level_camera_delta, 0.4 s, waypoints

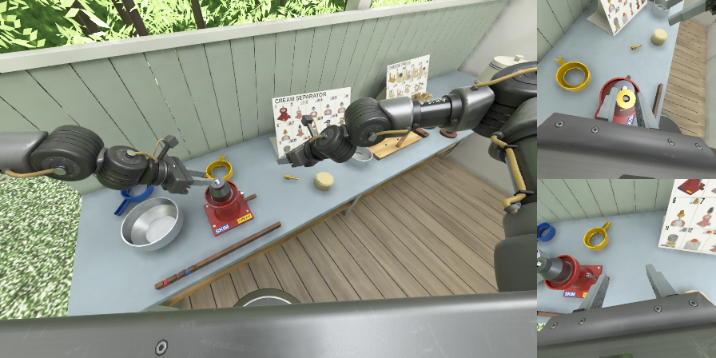R 69 437 451, -46 71 54, 76 0 65, 66. L -197 433 349, 55 71 44, 62 0 -78, 31. Base. Camera 1448, 0 78 62, 100 0 0

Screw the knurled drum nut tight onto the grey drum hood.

R501500501500500499500 L522510520500501500469 B500500501
